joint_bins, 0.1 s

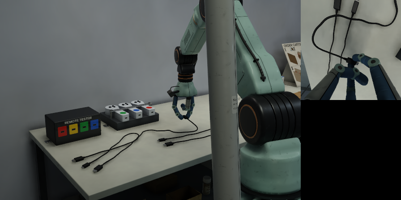R joints 21 33 89 2 52 -2, 491 -198 74, -3 -2 -100, 94 -34 -3, 21, tips 0 28 103, 13 5 147, -12 7 147. Torso joints 258. Base. Camera -467 661 525, 78 -56 -29, -58 -82 1

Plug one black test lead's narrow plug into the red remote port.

123 135 116 127 134 120 12 128 128 128 128 128 128 128 128 128 128 128 128 128
